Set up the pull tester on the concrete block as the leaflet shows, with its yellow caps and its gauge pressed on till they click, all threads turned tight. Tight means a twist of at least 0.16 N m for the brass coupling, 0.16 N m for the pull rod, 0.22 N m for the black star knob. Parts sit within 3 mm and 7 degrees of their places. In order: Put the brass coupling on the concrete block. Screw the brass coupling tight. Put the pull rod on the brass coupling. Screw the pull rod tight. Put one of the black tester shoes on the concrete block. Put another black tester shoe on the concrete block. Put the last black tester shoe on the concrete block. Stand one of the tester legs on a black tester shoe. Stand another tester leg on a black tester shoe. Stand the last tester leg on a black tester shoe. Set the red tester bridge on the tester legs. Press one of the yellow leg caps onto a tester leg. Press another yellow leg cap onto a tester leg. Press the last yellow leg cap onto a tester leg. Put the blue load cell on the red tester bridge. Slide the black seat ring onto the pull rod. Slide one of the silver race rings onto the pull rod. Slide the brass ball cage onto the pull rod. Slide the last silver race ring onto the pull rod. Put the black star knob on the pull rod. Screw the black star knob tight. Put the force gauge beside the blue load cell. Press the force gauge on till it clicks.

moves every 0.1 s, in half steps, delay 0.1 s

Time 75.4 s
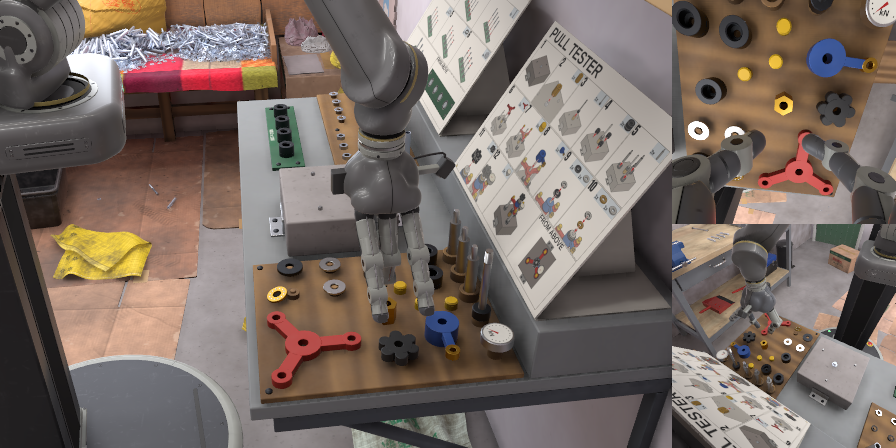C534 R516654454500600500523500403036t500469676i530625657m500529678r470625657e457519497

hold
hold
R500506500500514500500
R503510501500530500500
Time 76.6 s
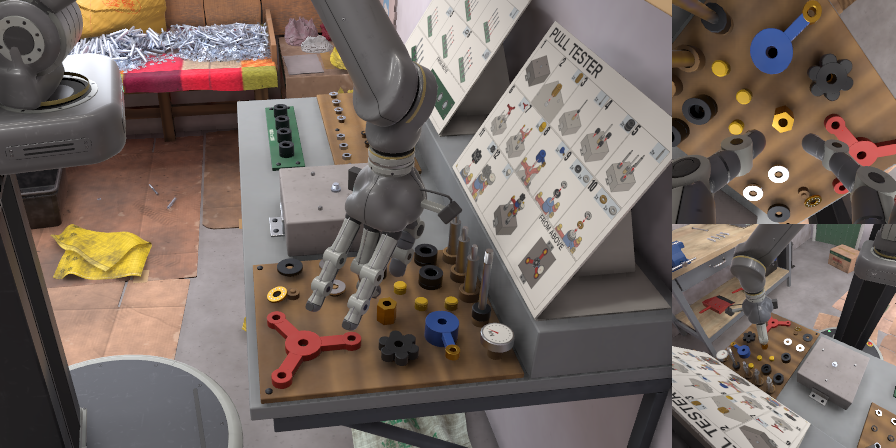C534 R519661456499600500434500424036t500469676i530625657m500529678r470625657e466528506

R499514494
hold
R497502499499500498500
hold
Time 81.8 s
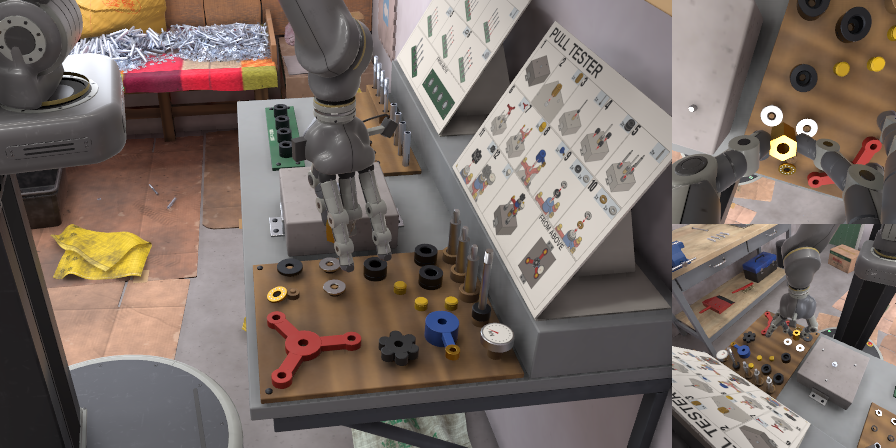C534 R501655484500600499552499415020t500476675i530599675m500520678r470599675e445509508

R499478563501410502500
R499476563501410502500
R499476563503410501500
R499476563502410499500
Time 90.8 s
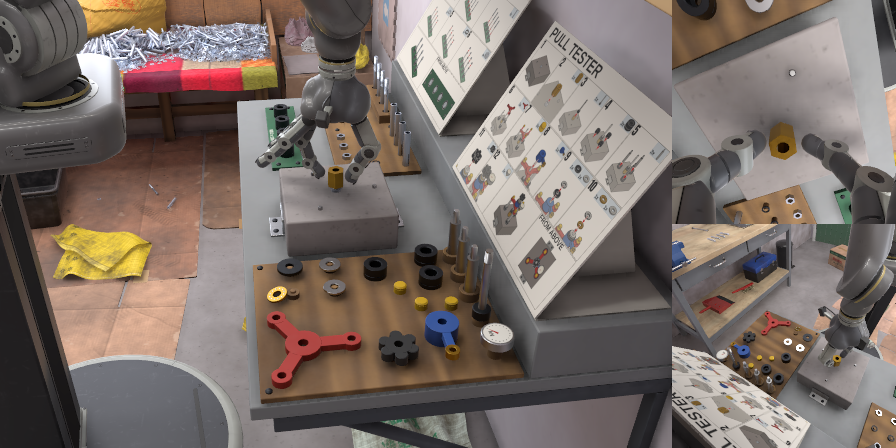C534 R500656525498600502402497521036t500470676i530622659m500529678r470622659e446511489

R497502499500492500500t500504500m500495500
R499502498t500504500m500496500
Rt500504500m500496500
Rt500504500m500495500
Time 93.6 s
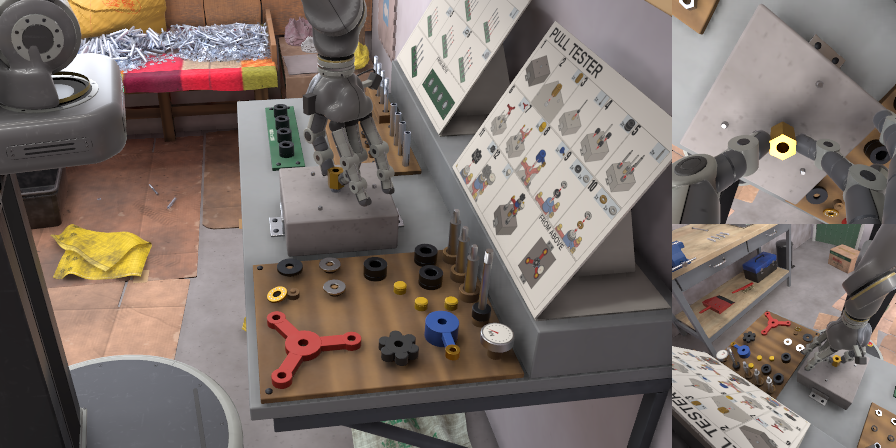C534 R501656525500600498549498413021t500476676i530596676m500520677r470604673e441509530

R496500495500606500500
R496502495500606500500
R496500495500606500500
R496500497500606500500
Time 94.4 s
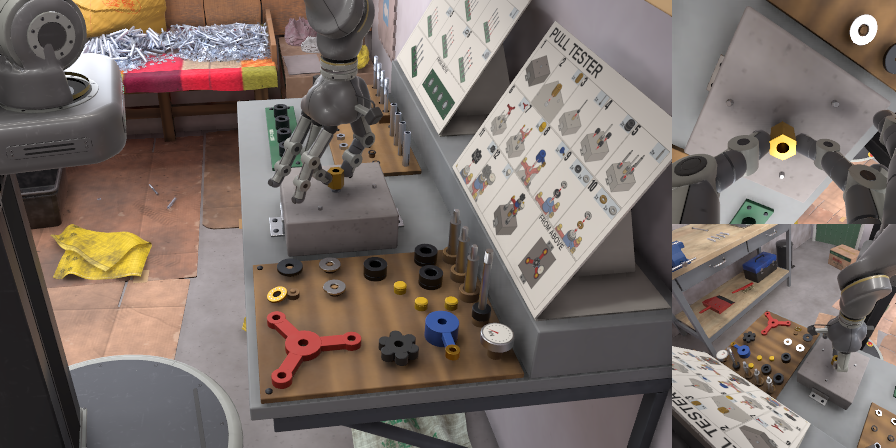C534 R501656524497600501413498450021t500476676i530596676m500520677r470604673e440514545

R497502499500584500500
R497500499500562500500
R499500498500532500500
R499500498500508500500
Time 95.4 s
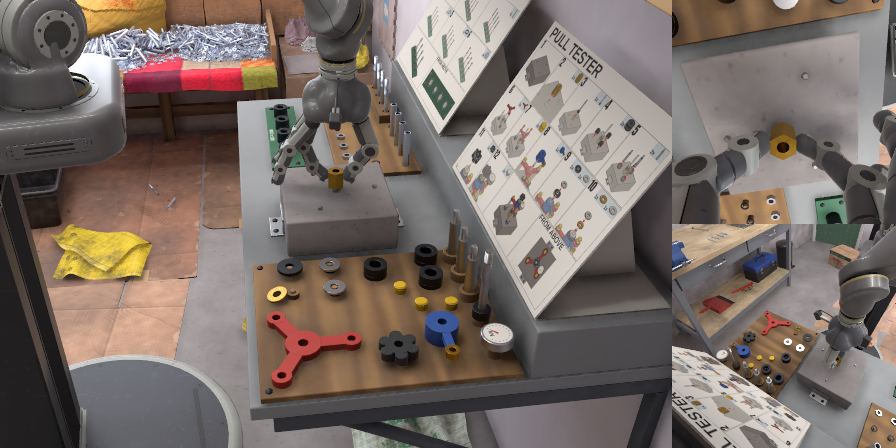C534 R500656525497600502400497507023t500475676i530596676m500521678r470605673e438519555

R498502496500472500500t500496500m500504500
R498502496502448499500t500495500i500508496m500506500r500506496
R498500496502422499500t500497500i500516491r500508495
R498500496500402500500i500517490r500514490
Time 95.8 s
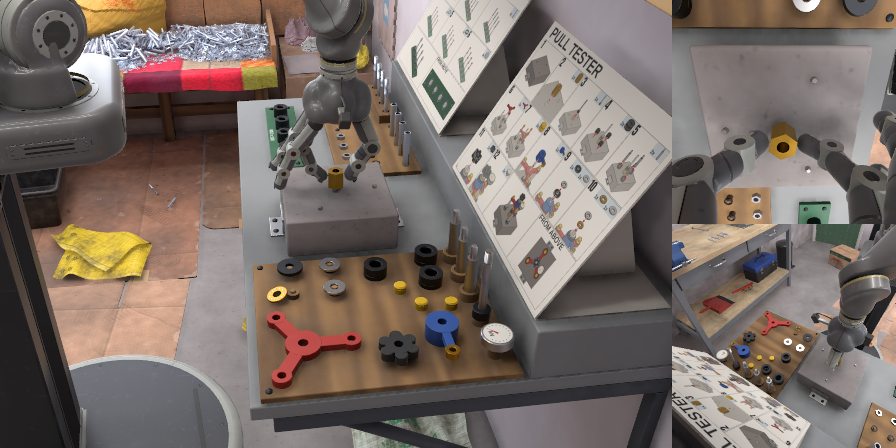C534 R500656525497600502401498485030t500471676i530597675m500525678r470604673e439517552

R499500498500394500500i500516489m500502500r500510492
R499502498500394500500i500513491r500513489
R500502496500394500500i500510493
R498502496502394499500i500507495r500508493
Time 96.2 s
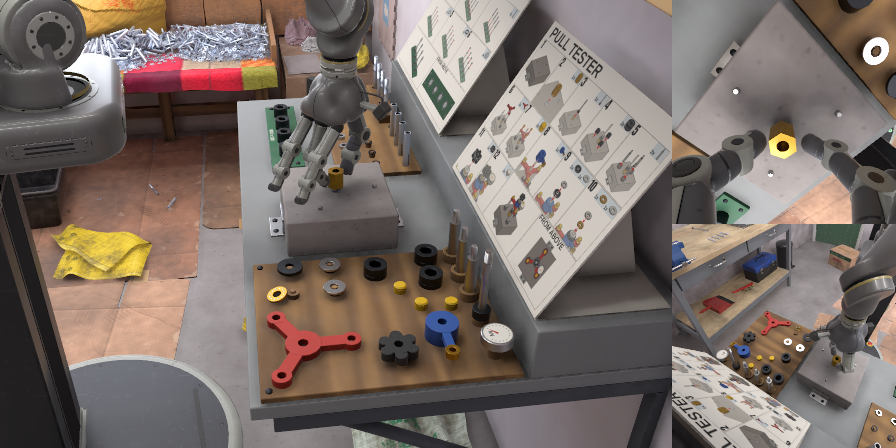C534 R500656525497600499442497419035t500470676i530617663m500528678r470616664e440513543

R499500498502394499500i500503497
R499500498500394500500
R499500498500394500500i500501499
R499502498500396500500
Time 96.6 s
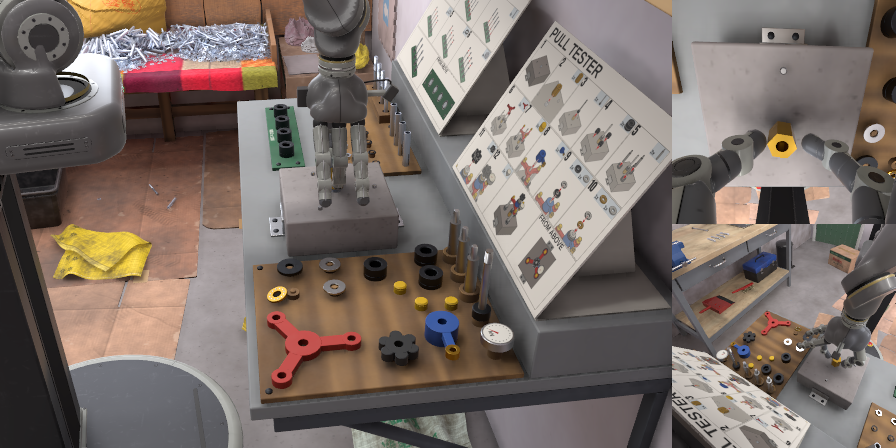C534 R501656524499600497522497402035t500470676i530622660m500528678r470624657e440510534

R499502498500396500500i500503497
R499500498501394502500i500504496
R498500496501394502500
R498502496500394500500
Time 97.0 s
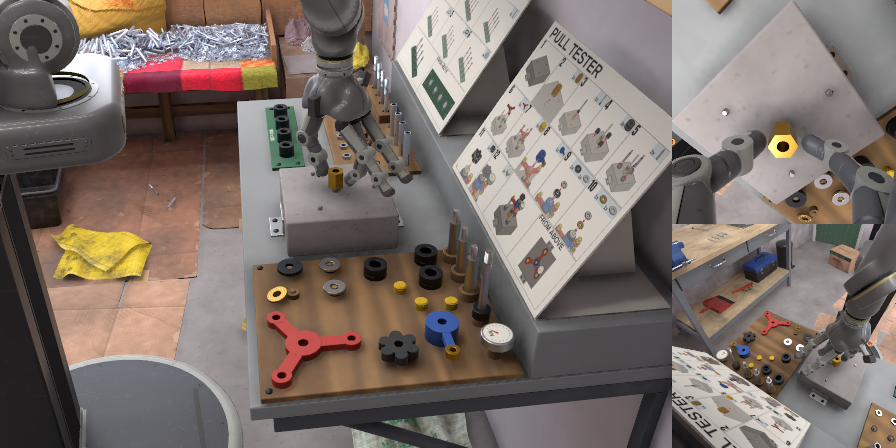C534 R501656525501600497587498451035t500470676i530621660m500528678r470624657e441508526

R496502497502396499500
R497500499501396502500
R499500498500394500500
R499502498502394499500
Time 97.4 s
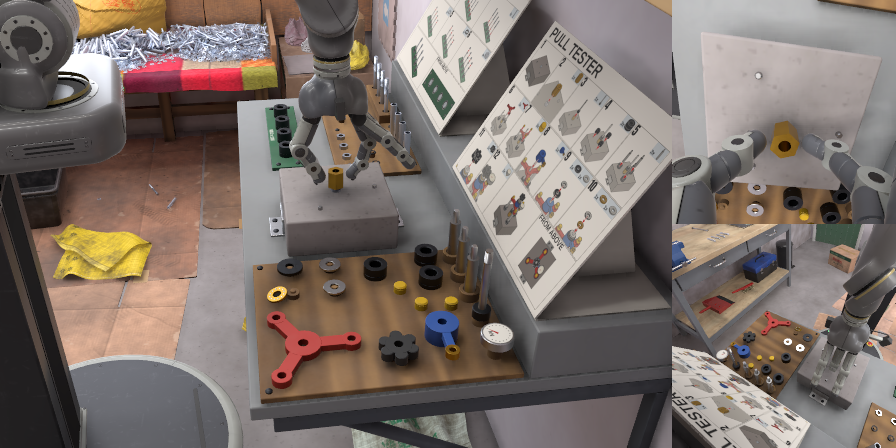C534 R500656525502600498595498531035t500470676i530621660m500528678r470624657e441507517

R498502496501394502500
R498500496501394502500
R498500496500394500500
R498502496502396499500
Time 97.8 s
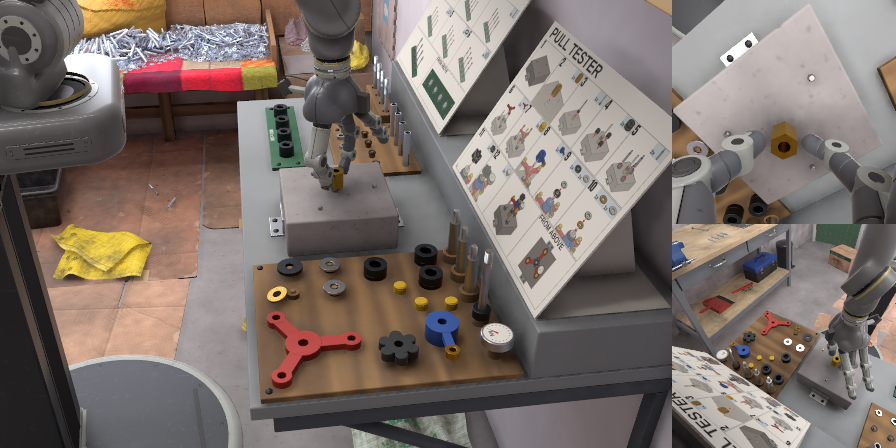C534 R500656525502600501530498595035t500470676i530621660m500528678r470624657e443507505

R499502498502396499500
R500502496500394500500
R498502496500394500500
R499500498500394500500
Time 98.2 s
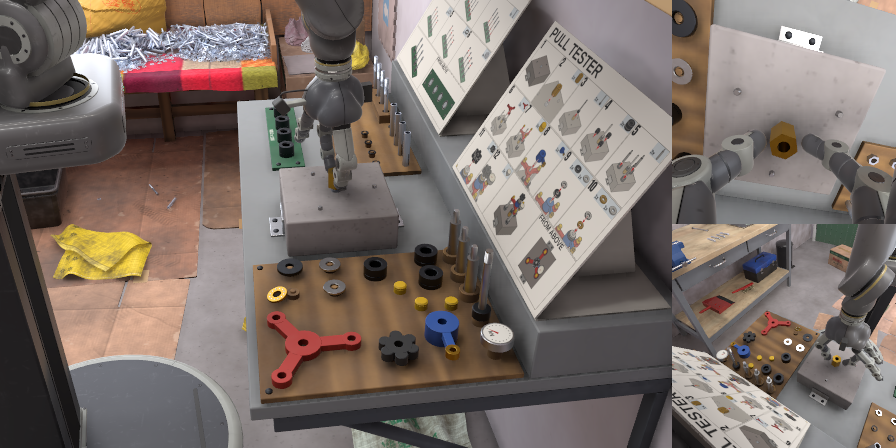C534 R500656525501600502459498591035t500470676i530621660m500528678r470624657e444508498

R498502496500394500500
R498502496500398500500
R499502498501416502500
R499500498500438500500t500504500i500504497m500496500
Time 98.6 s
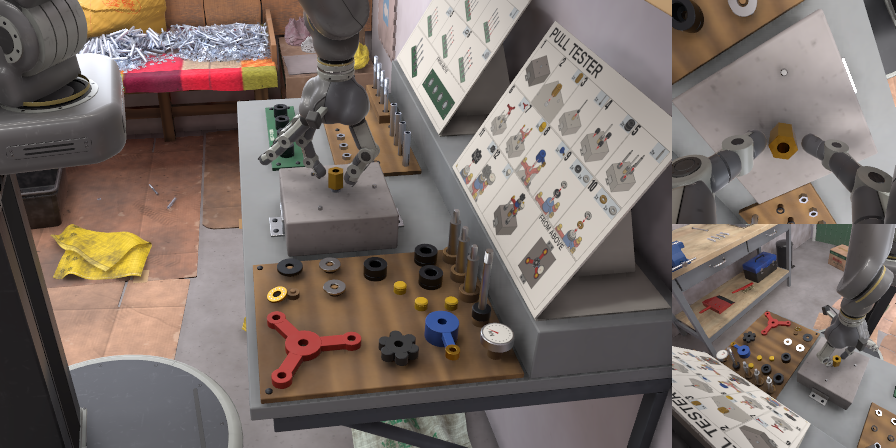C534 R500656525499600502405498532035t500470676i530621660m500528678r470624657e446511490

R498500496500468500500t500505500m500495500
Rt500505500m500495500
R501502497t500505500m500495500
Rt500500499m500495500
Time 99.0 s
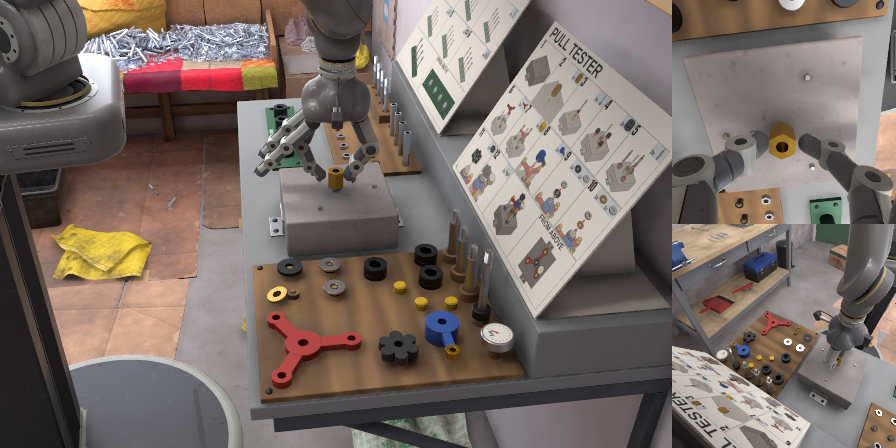C534 R500656525498600501400498503028t500473676i530624657m500524678r470624657e446512488

Rt500499500m500495500
Rt500502499m500497499
R498500496502504499500t500506499i500496503m500492497r500497503
R499502498502526499500t500510497i500493506m500487495r500494505
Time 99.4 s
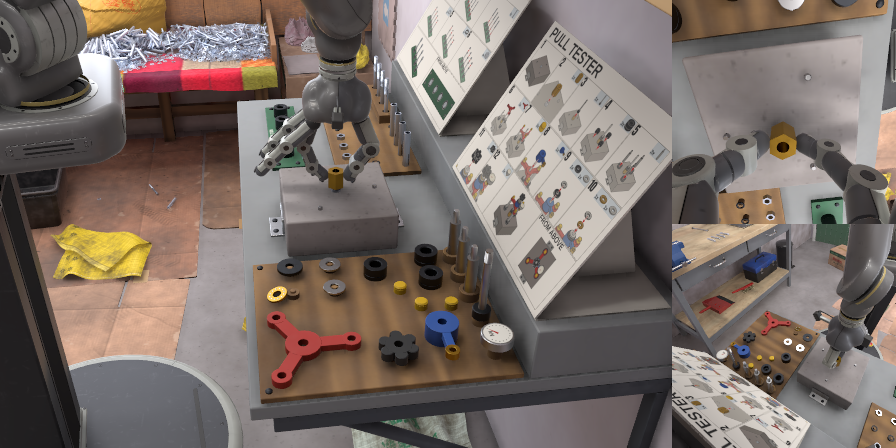C534 R500656525498600502400498504024t500474676i530625657m500521678r470624657e447512488

R499502498500552500500t500510497i500493506m500486494r500493506
R499500498500578500500t500510497i500492506m500486495r500492506
R499500498500598500500i500492506r500492506
R499500498500606500500i500492506r500492506
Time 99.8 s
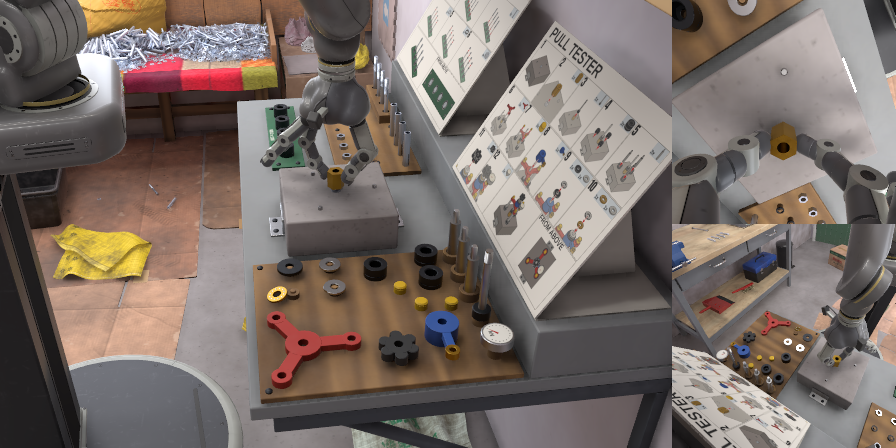C534 R500656525499600503413498550021t500476675i530616664m500520678r470616663e446511491

R499500498500606500500i500492505r500492505
R499500498500606500500i500492505r500492505
R499500498500606500500i500492505r500492505
R499500498500606500500i500492505r500492505
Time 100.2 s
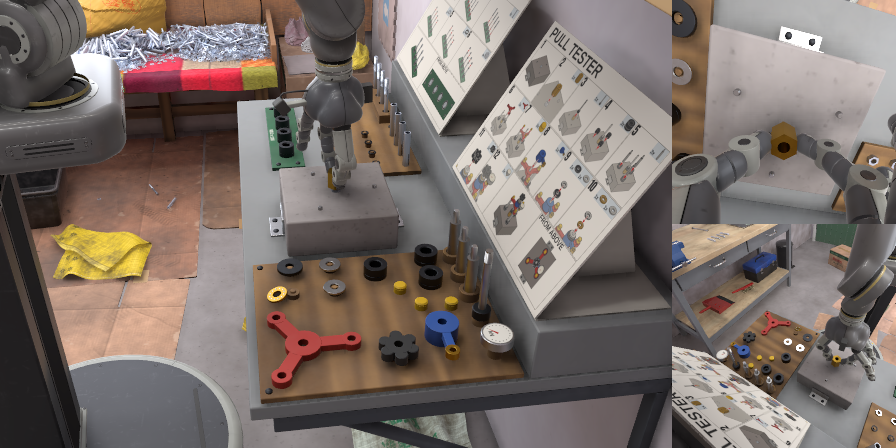C534 R500656525501600503479498598021t500477675i530606670m500521678r470607670e444508499

R501500497500606500500i500492504r500492504
R501500497500606500500i500495502r500493504
R501500497500606500500i500497501r500494503
R500500496500606500500i500497501
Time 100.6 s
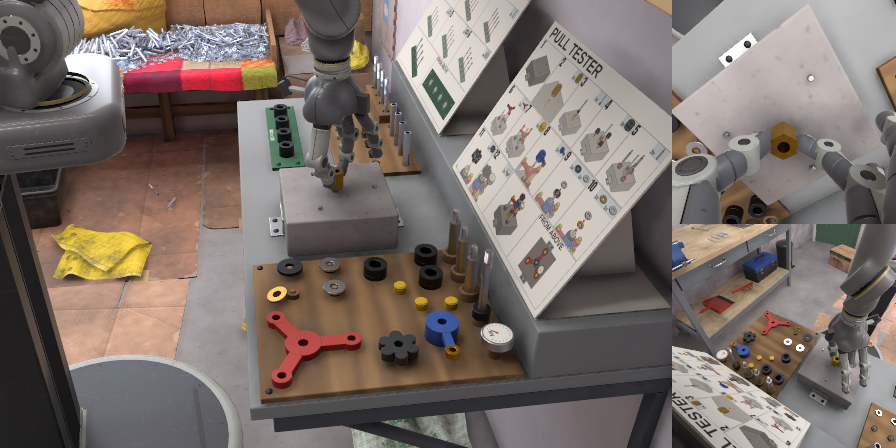C534 R500656525502600501558498581021t500477675i530598675m500521678r470598675e443507508

R500500496500608500500
R500500496498608501500
R500500496498606501500
R500500496499606498500
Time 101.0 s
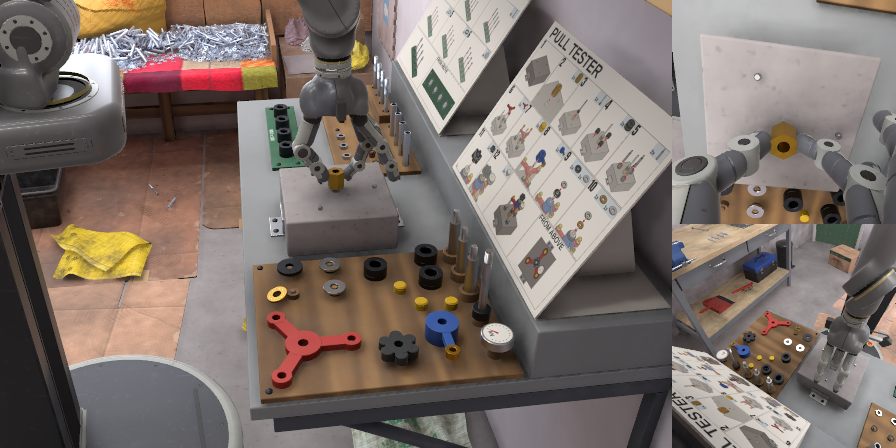C534 R501656525502600498600498500021t500476676i530596676m500520678r470595676e441507519

R499500494499606498500
R497502495500606500500
R497502495500606500500
R497500495500606500500
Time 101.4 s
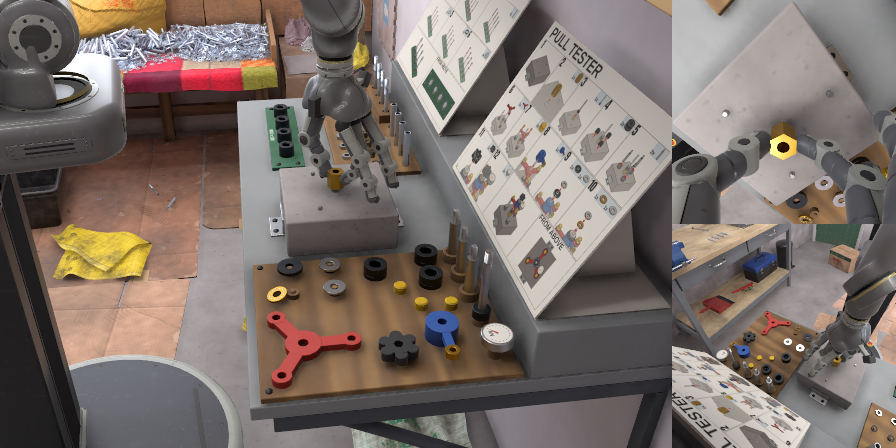C534 R501656525500600497567498426021t500476676i530595676m500520678r470595676e441508528

R497500495500608500500
R497502495500606500500
R497502495500606500500
R496500495500606500500
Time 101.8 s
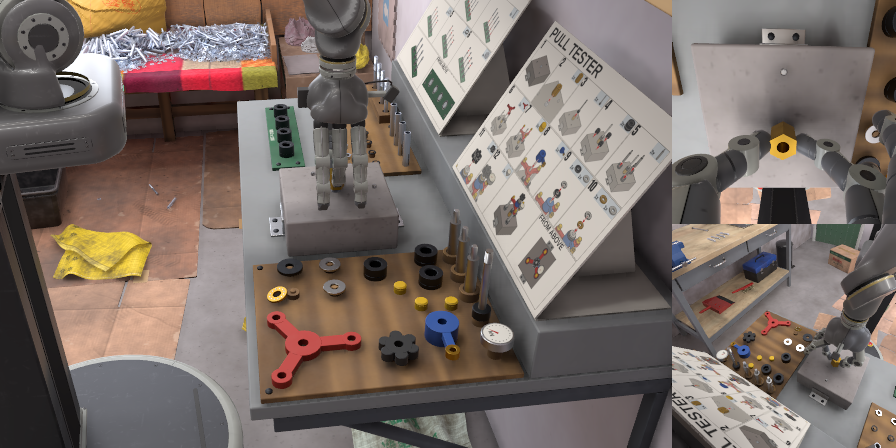C534 R501656525498600498500498400021t500476676i530595676m500520678r470595676e441510534

R496502495500606500500
R496502497500606500500
R496500497500606500500
R496500497500606500500
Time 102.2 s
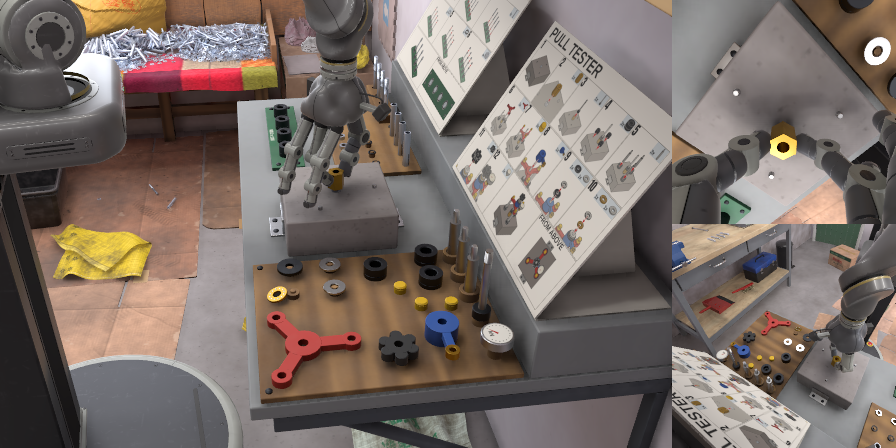C534 R501656525498600500426498433021t500476676i530595676m500520678r470595676e440513543

R496502497501602502500
R496502497501586502500
R496500497500564500500
R496500497500534500500
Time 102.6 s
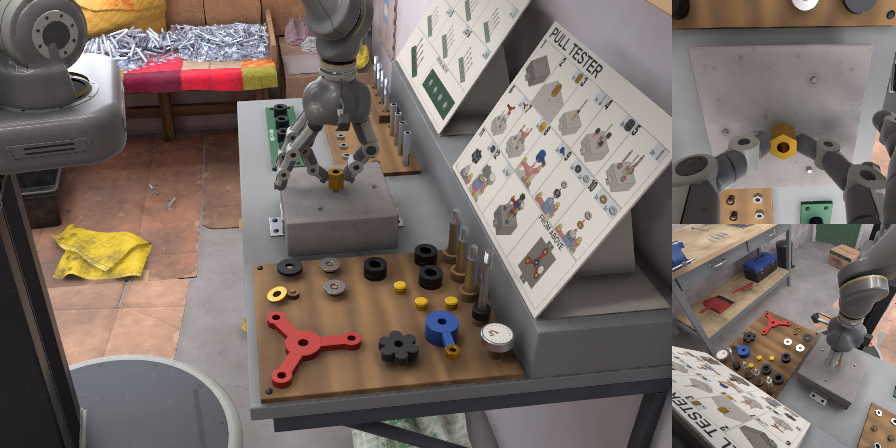C534 R500657525498600502400498499021t500476676i530595676m500520678r470595676e439518552

hold
hold
Rt500508498m500490497
R499500498500496500500t500503499m500497499
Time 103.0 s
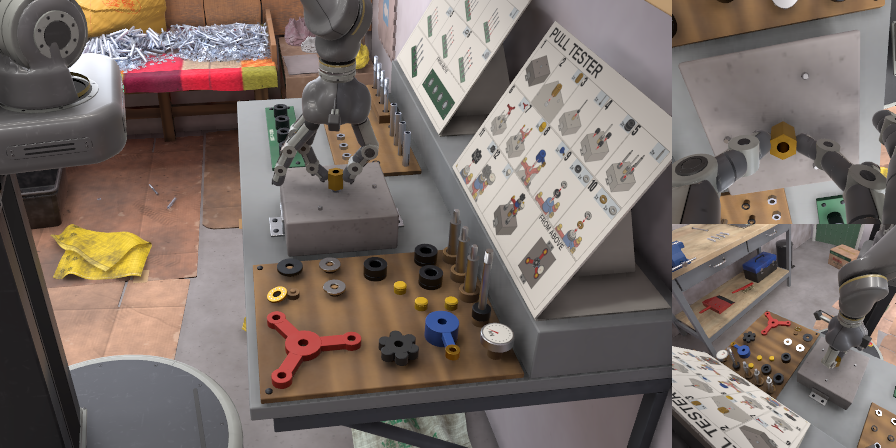C534 R500657525498600502400498508021t500476676i530595676m500520678r470595676e439519554

Rt500499500m500501500
R499502498500494500500t500498500m500502500
R498502496500472500500t500496500m500503500
R498500496500448500500t500496500m500504500
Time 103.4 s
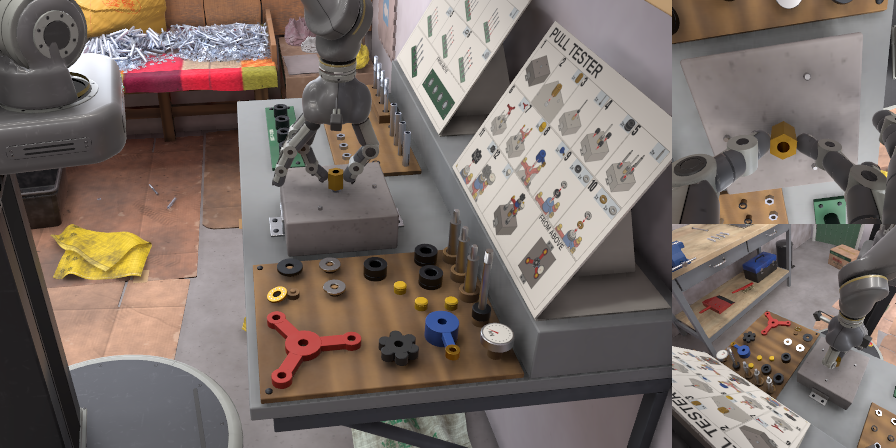C534 R500657525498600502400498502025t500474676i530595676m500522678r470595676e439519554

R499500498500422500500t500494500i500514493m500506500r500514492
R499502498500402500500t500497500i500517491r500517491
R499502498500396500500i500517490r500517490
R498500496502394499500i500515489r500516489
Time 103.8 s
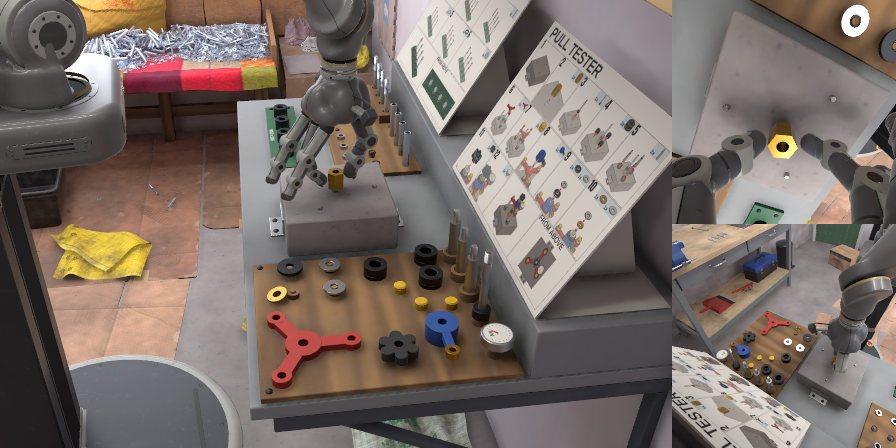C534 R500657525497600499426497433035t500469676i530610668m500528678r470611668e440514545

R498500496502394499500i500513490r500512491
R498502496500394500500i500510492r500510492
R499502498500394500500
R500500500500396500500r500503497
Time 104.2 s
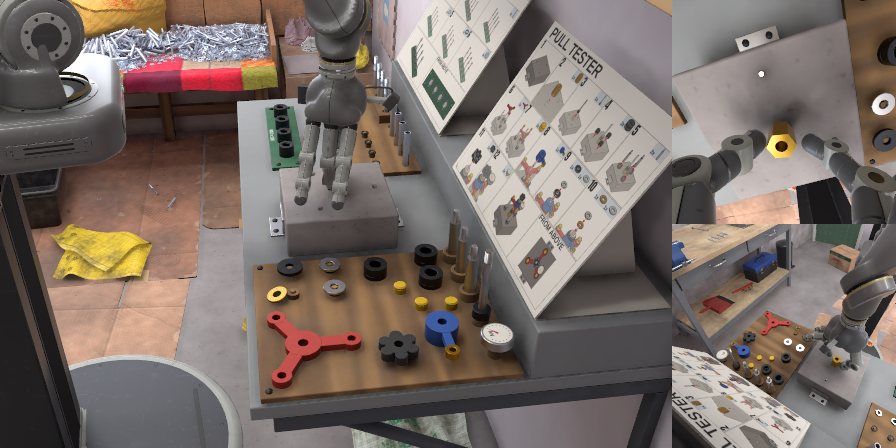C534 R500657524498600498490497401036t500469676i530623659m500528678r470622659e440511538

R499500498500396500500
R499502498501394502500i500501499
R499500498501396502500r500503497
R499500498502396499500
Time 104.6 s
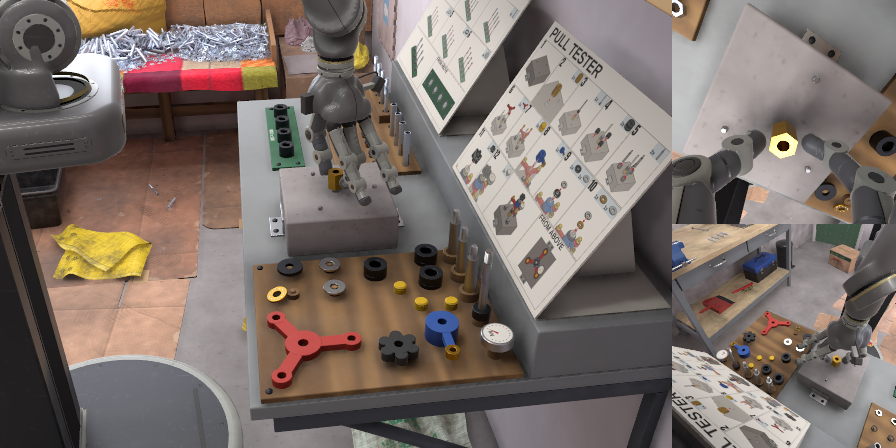C534 R501657525500600497566498425036t500469676i530624657m500528678r470622660e441509530

R498502496502394499500
R498502496500394500500
R498502496501396502500
R499500498501396502500
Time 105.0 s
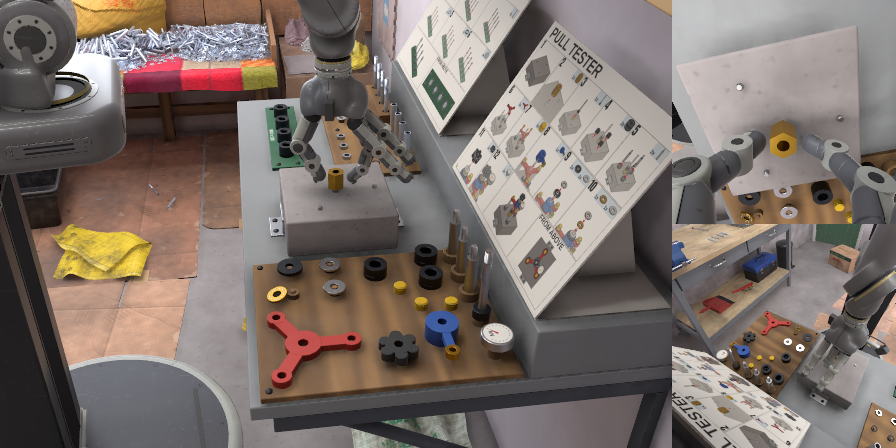C534 R501657525502600498600498509036t500469676i530625657m500528678r470622660e442507519

R499500498500394500500
R496502497502394499500
R498502496502396499500
R498500496500396500500
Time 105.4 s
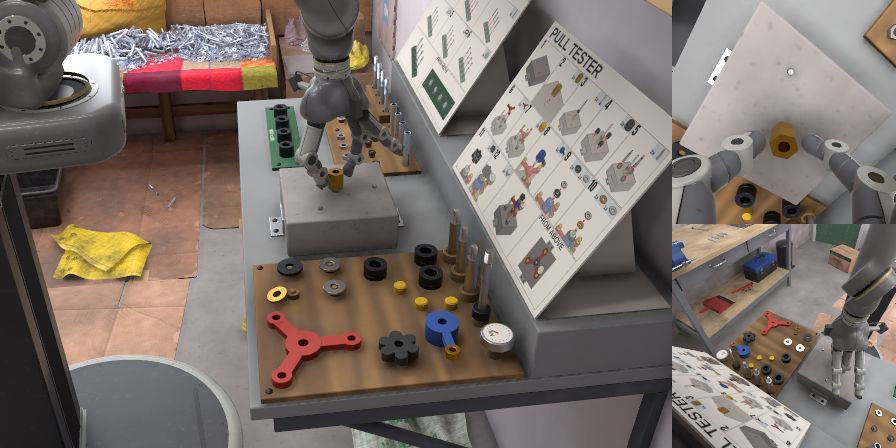C534 R500657525503600500568498573036t500469676i530625657m500528678r470622660e442507512

R498500496500394500500
R499502498501394502500
R499502498501396502500
R498502496500396500500
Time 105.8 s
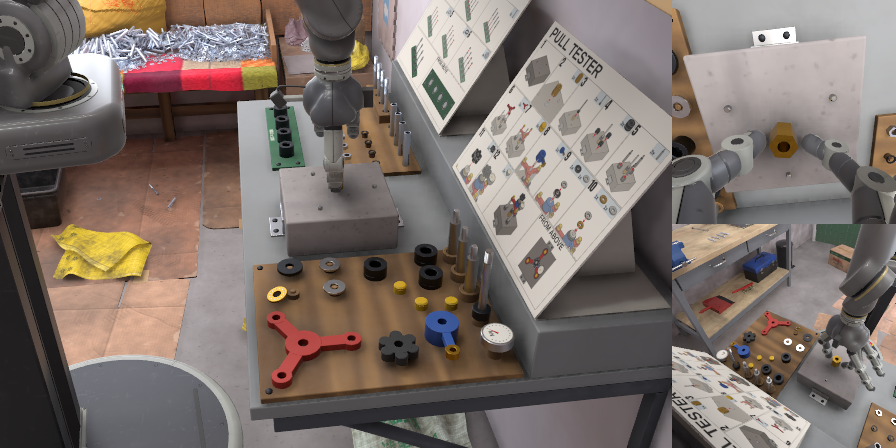C534 R500656525501600502491498600036t500469676i530625657m500528678r470622660e443508503

R498500496502394499500
R498500496500394500500
R498502496500396500500
R499502498500398500500
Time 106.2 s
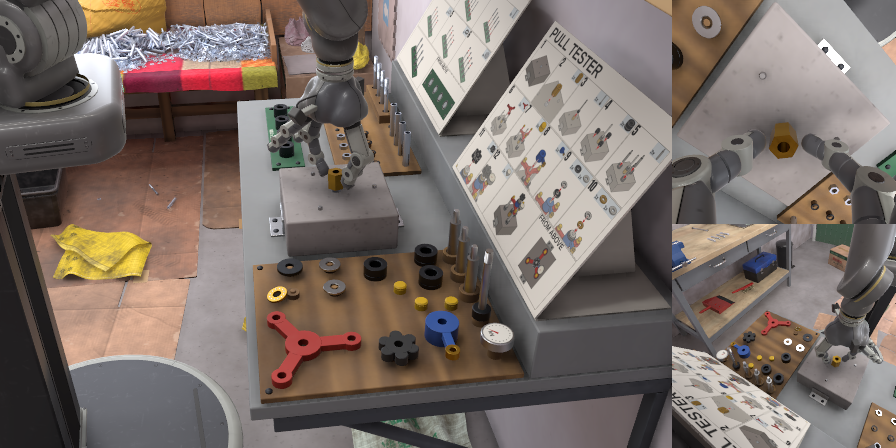C534 R500656525499600502421498561036t500469676i530625657m500528678r470622660e445510494

R499502498500414500500
R500502496500438500500t500505500m500495500r500503497
R498502496500470500500m500494500
R499500498t500505500
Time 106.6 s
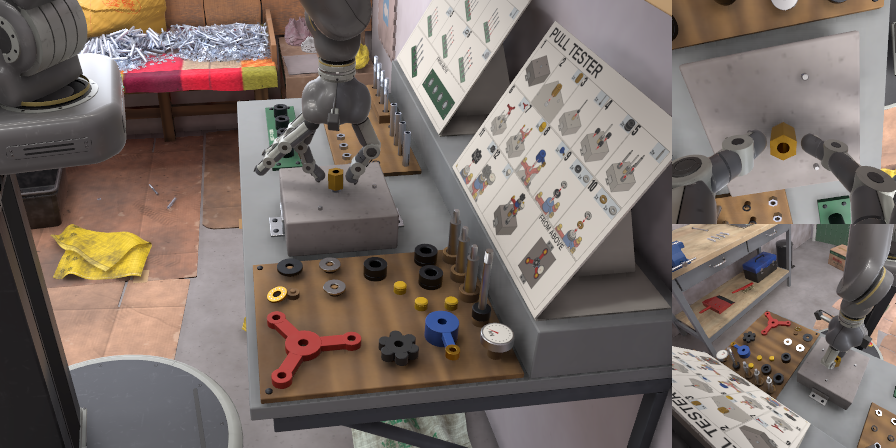C534 R500657524498600501400498507032t500471676i530625657m500527678r470622660e447512488

R499500498t500505500m500494500r500503497
Rt500505500m500494500
Rt500501500m500494500
Rt500503499i500499501m500496498r500503497
R498502496503504501500t500506498i500494505m500490496r500501499
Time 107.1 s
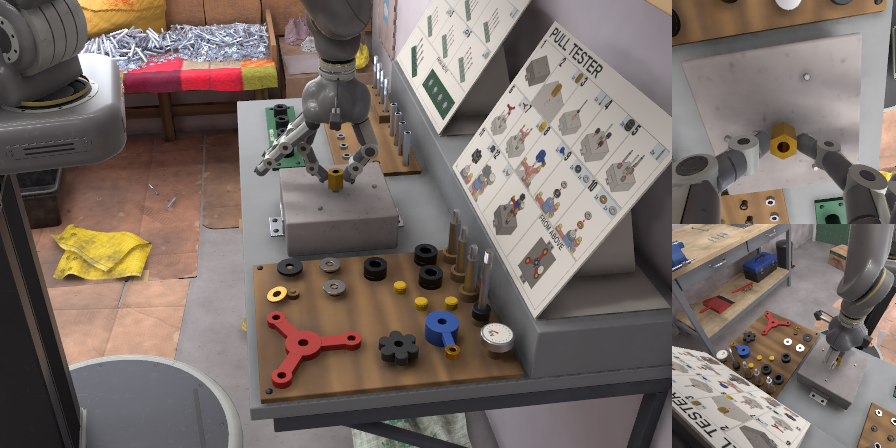C534 R500656525498600501400498506023t500475676i530625657m500521679r470621661e447512488

R499502498502526499500t500511496i500493506m500486494r500496503
R499502498500552500500i500492506m500486494r500493505
R499500498500578500500i500492506m500485494r500493505
R499500498500598500500t500510497i500492506r500496503
